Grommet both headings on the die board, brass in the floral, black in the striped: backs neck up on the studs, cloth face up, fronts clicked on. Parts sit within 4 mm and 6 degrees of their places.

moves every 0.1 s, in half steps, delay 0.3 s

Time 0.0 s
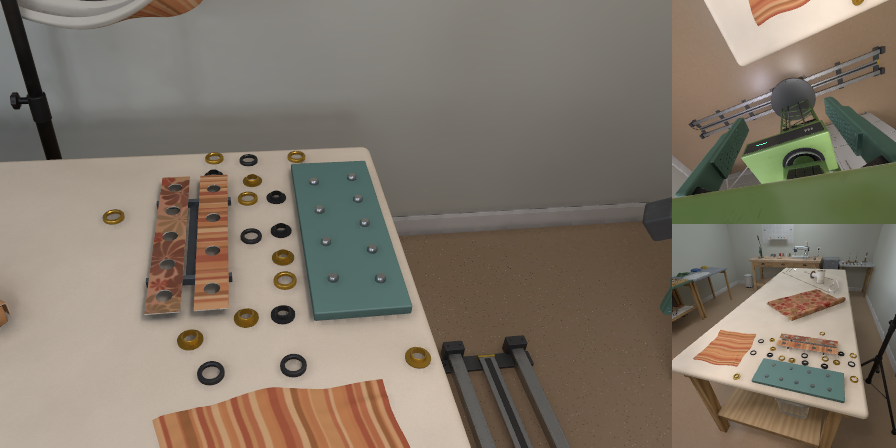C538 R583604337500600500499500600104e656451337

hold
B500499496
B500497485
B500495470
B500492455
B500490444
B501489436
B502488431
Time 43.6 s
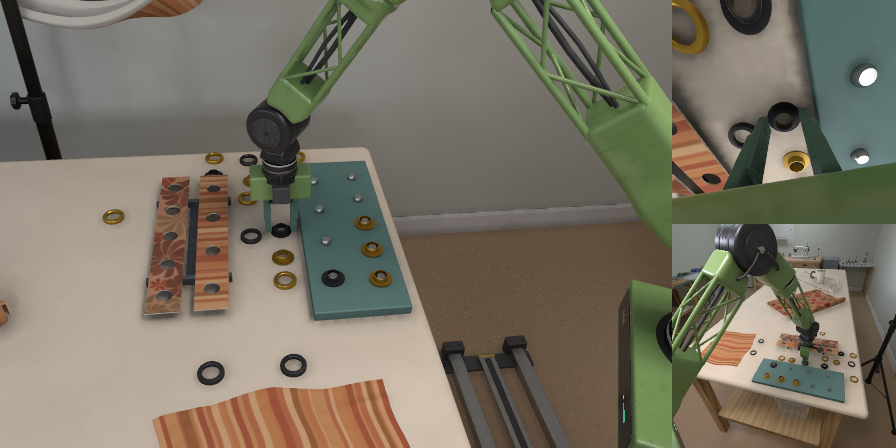C538 R480696489500600500599500512038e544541461

R500500500500500500480
hold
hold
hold
hold
hold
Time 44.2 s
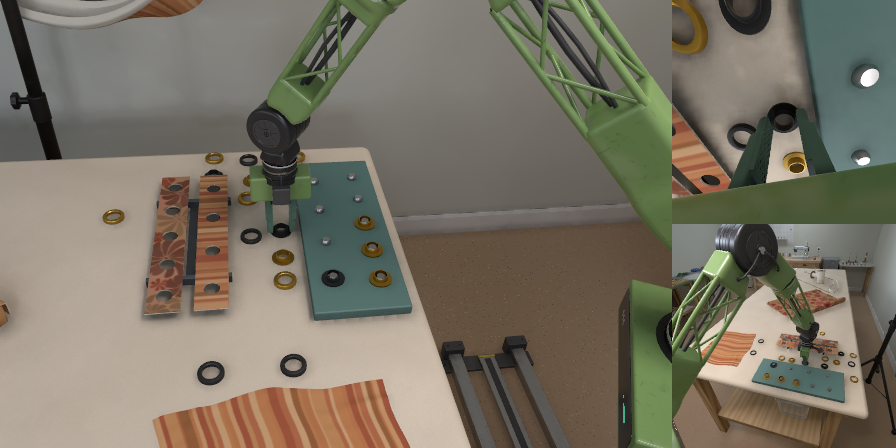C538 R480697489500600500599500512026e544541461

R500498500500500500490
R500484500
R501468498
R515450492
R528442482
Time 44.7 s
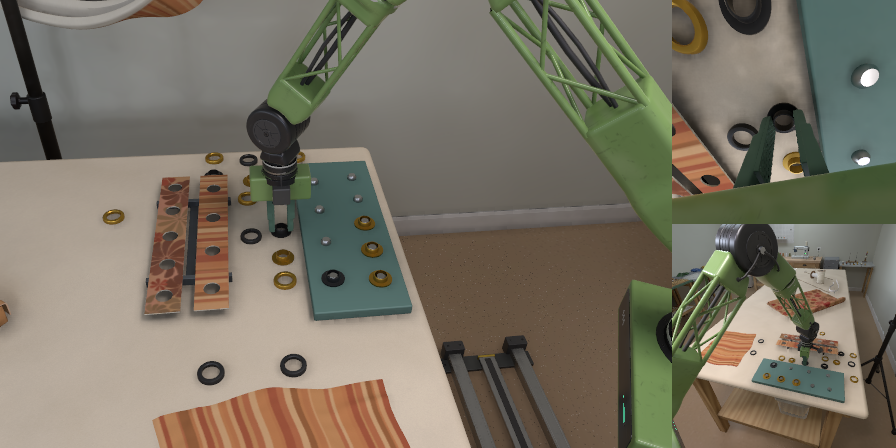C538 R480697489500600500599500512025e544541461

R551454467
R567476457
R573494456
R567502460
R550510468
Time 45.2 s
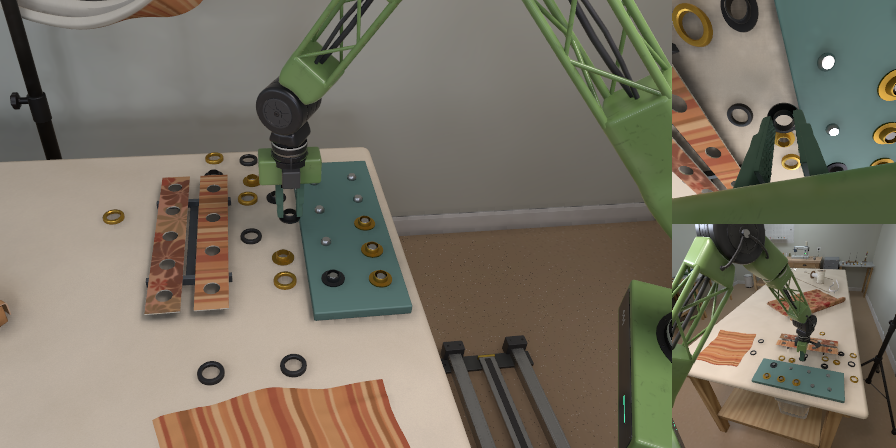C538 R487685485500600500599500512025e553531456

R531514479
R512514492
R504512498
R500508500
R500504500
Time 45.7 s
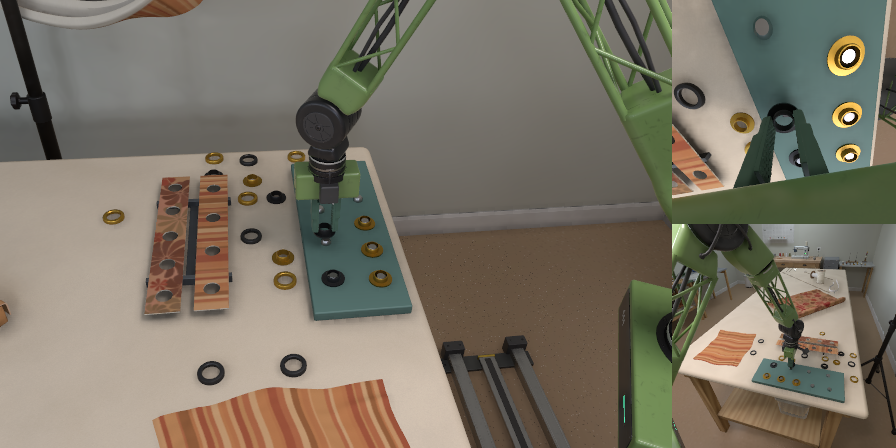C538 R502686475500600500599500512025e560525451

hold
hold
hold
R499506502
R499512502
R499514502
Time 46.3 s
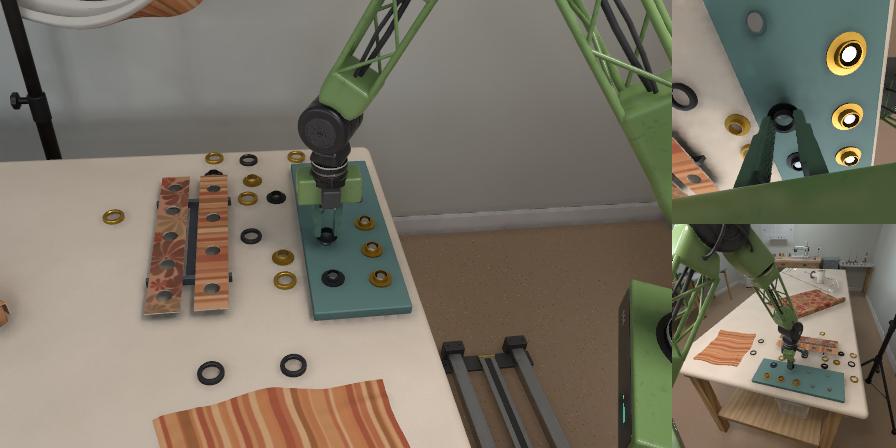C538 R502687475500600500599500512025e559526452

R500514500
R500514500
R500512500
R500506500
hold
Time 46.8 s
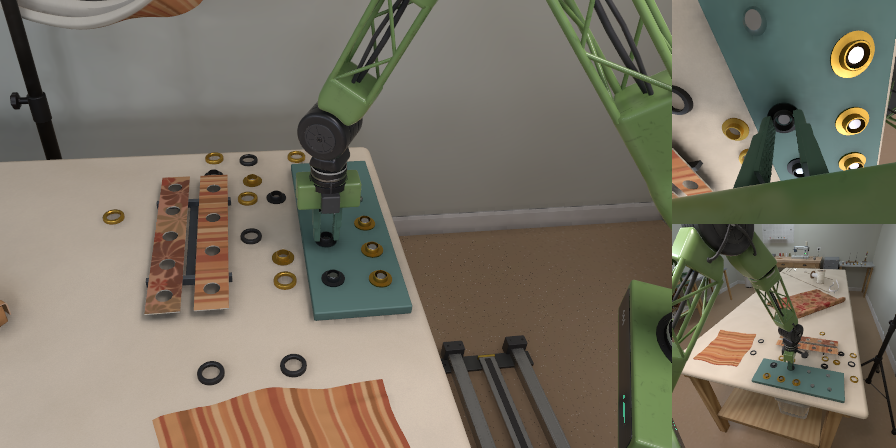C538 R502691475500600500599500512025e557527453

hold
R500500500500500500513
hold
R500498500
R498492499
R496480499
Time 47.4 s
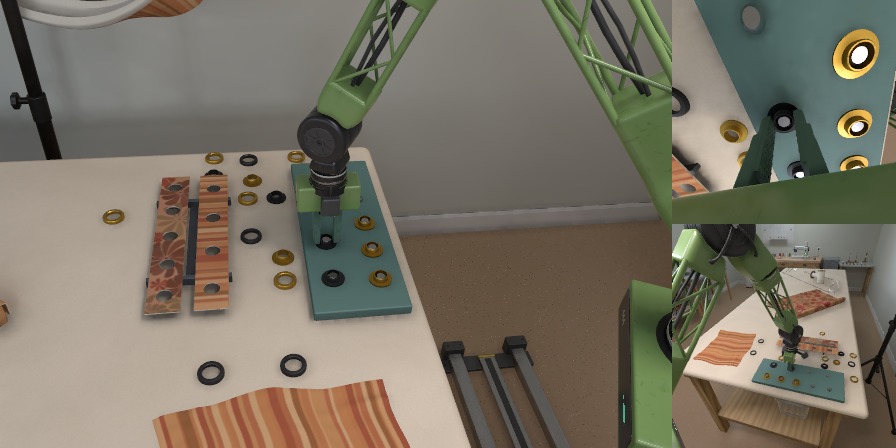C538 R502692475500600500599500512028e556528453

R491472498
R465472489
R437478479
R422494475
R427508476
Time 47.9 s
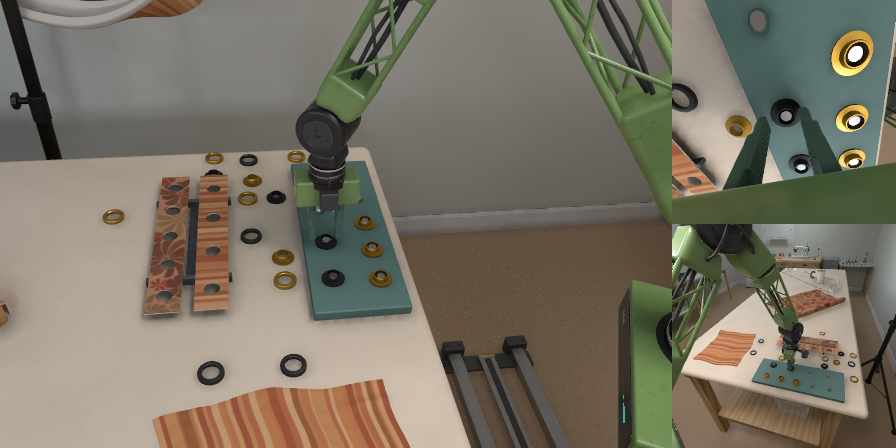C538 R501688475500600500599500512038e558526452

R446520484
R471524491
R490520497
R496514499
hold
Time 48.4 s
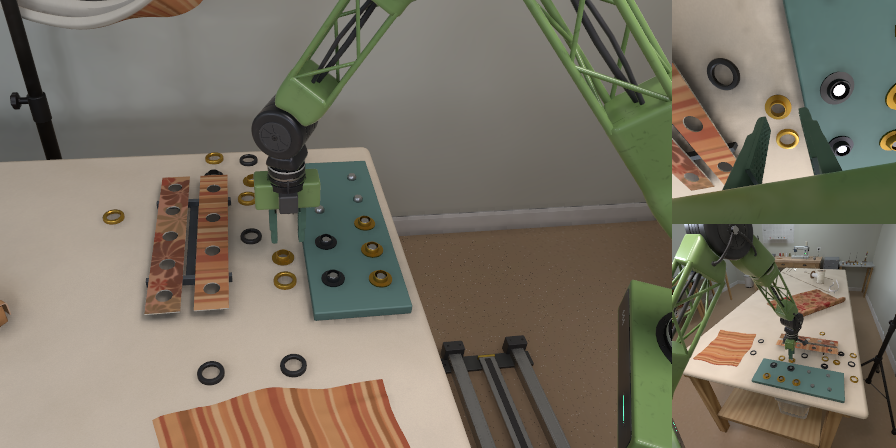C538 R484687469501600500599499512038e550531447

R500504500
hold
hold
hold
R502510501
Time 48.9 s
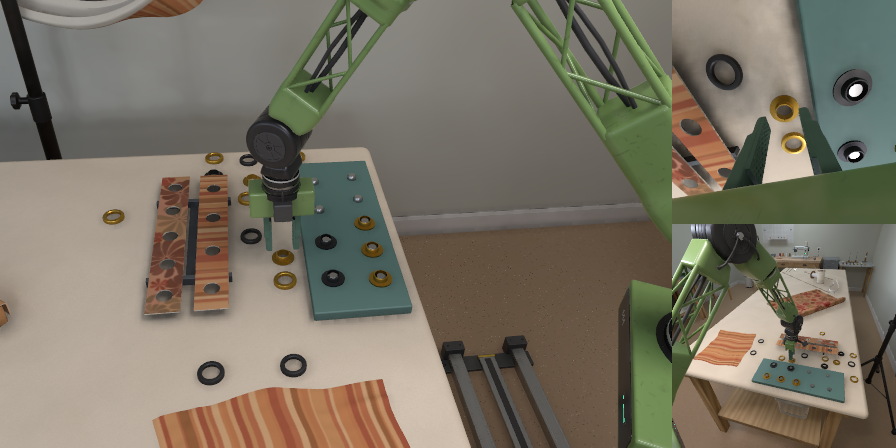C538 R482691468500600500599500512038e547534447

R502518501
R500522500
R500518500
R500516500
R500512500
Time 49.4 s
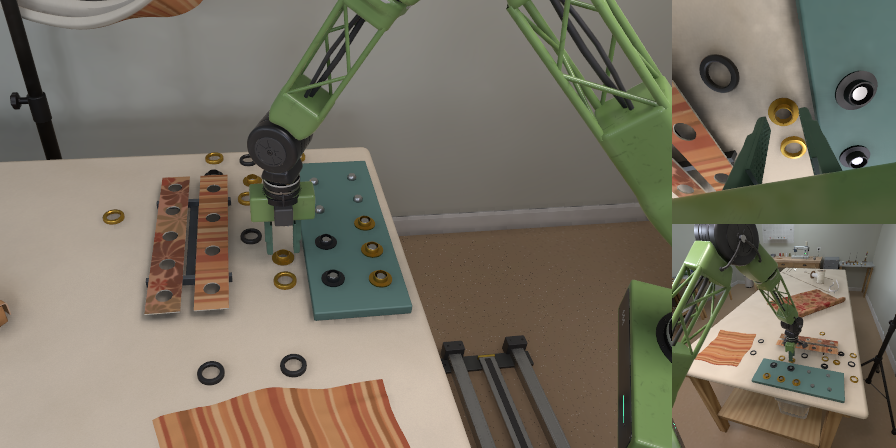C538 R482693469500600500599500512038e546535448

R500506500
R500502500
hold
hold
R500500500500500500480
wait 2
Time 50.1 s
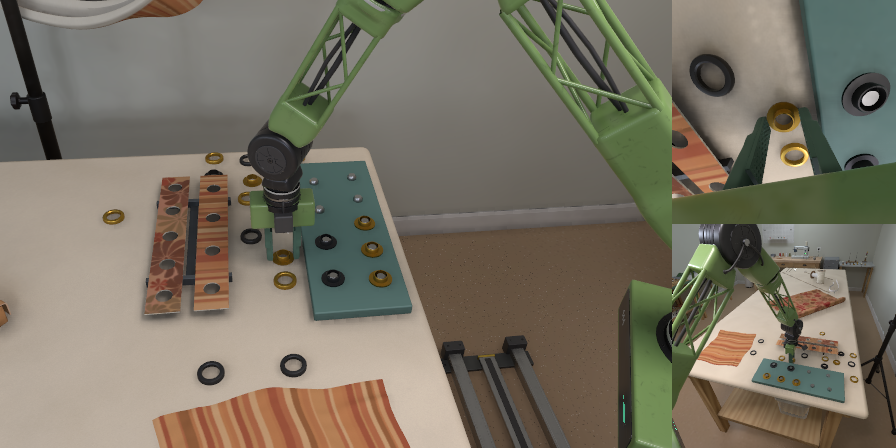C538 R482697469500600500599500512038e543537449

hold
hold
hold
R500492500
R500474500500500500490
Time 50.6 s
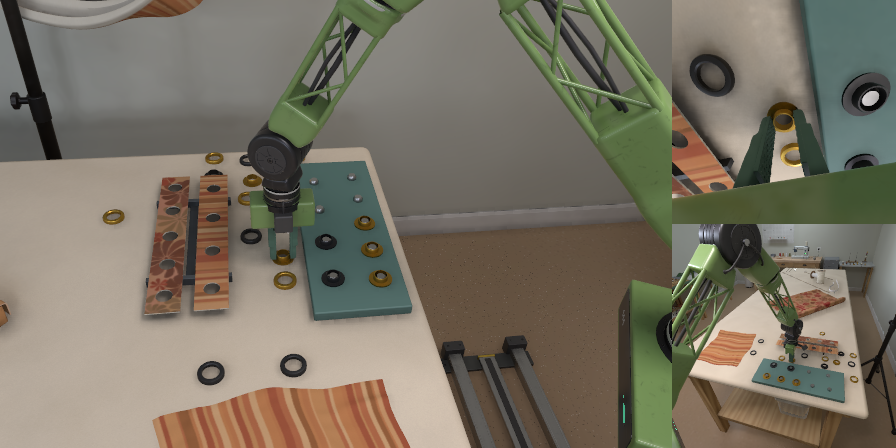C538 R482697469500600500599500512025e543537449

R510456510
R525442529
R543448549
R559468564
R565488575
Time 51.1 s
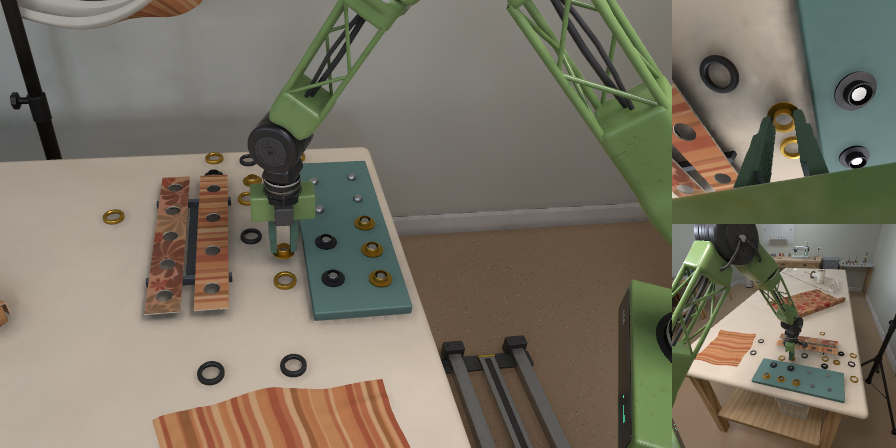C538 R483691469500600500599500513025e547534448

R567496576
R568500575
R567502576
R567502576
R564502574
